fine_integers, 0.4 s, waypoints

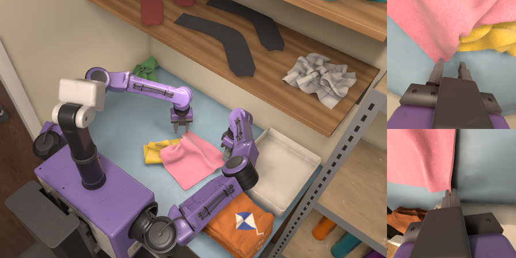R 570 -162 36, -26 1 -97, 96 -5 -26, 3. L 571 88 35, 0 0 -100, -68 73 0, 38. Base. Camera -197 -507 1189, 53 37 -76, 61 -79 4
56977,-16174,3619,-21329,-20258,2715,284,57068,8819,3536,-11553,29203,50,3839,0,0,0

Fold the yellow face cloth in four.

56973,-16112,3658,-21321,-20241,2708,194,54363,10286,8786,-14669,27774,97,4939,1,1,-6
